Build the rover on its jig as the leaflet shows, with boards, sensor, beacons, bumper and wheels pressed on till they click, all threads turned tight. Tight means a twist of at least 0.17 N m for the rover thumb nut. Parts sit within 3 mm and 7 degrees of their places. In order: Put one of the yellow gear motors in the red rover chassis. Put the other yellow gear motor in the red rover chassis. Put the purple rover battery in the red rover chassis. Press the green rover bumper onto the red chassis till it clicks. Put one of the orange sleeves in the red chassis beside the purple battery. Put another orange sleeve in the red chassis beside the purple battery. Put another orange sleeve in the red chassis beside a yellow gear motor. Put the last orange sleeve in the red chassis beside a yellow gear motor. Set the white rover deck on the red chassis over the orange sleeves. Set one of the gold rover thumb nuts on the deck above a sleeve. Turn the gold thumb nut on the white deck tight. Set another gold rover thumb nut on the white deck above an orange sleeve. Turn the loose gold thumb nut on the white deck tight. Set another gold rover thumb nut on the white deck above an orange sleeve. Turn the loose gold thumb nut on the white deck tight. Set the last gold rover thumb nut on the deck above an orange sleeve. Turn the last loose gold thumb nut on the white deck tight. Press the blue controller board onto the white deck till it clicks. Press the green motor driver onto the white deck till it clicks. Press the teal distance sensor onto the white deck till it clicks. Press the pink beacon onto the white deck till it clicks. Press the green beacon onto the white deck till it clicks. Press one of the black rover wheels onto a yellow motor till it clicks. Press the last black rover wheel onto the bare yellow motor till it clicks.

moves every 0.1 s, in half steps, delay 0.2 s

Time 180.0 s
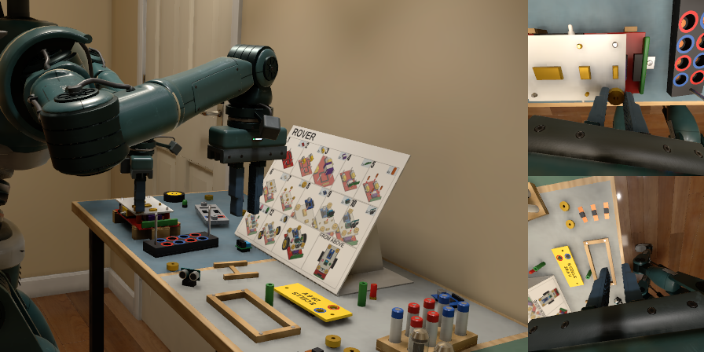C512 R497571495500600500417500444020e452534438 L434607631499600500524500403024e389530686

L500500500500508500500
hold
hold
L500500500500518500500
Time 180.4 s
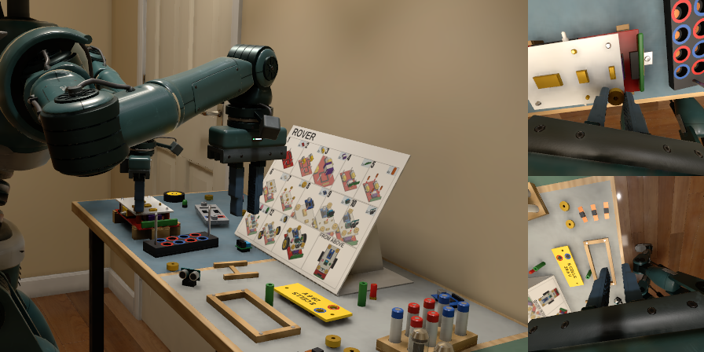C512 R497571496500600500417500444020e452534438 L434607631499600500513500401024e390529686

L500500500500532500500
L500500500500524500500
hold
hold
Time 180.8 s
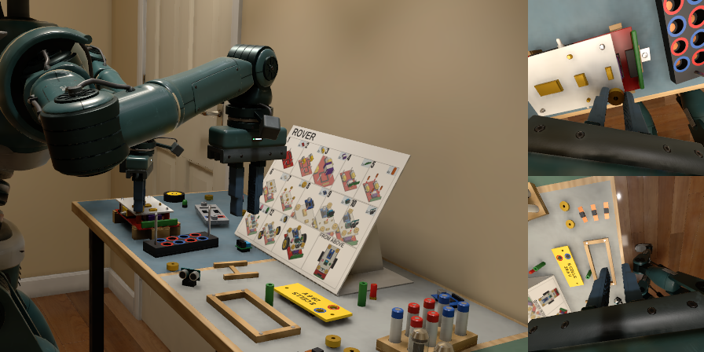C512 R497571496500600500417500444020e452534438 L434607630499600500500500400023e390528686

L499500502500500500510
L499498502500498500509
L500486500
L500474500
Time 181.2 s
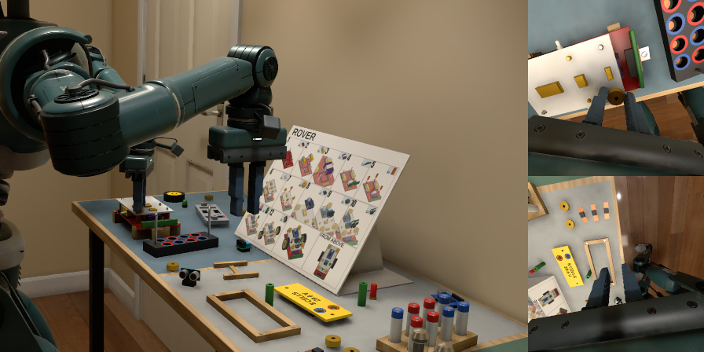C512 R497571496500600500417500444020e452534438 L434607631499600500499500400032e390528686

L500470500
L500474500
L500486500
hold
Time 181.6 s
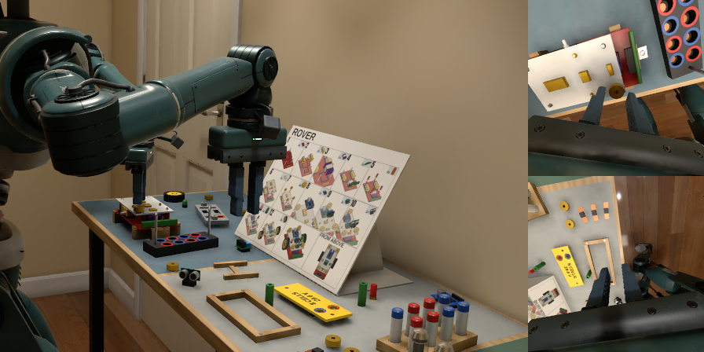C512 R497571496500600500417500444020e452534438 L434602631499600500500500400032e389526686

L500500500
hold
L505500504500494500510
L522500520500468500500
L544500541500440500500
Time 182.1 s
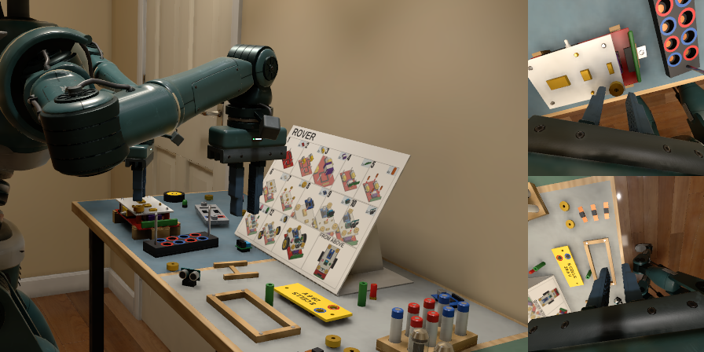C512 R497571496500600500417500444020e452534438 L434601631499600500500500400032e389525686

L557500556500420500500e504498498
L562500560500412500500e506496499
L565500563500408500500e513498497
L565500563501408498500
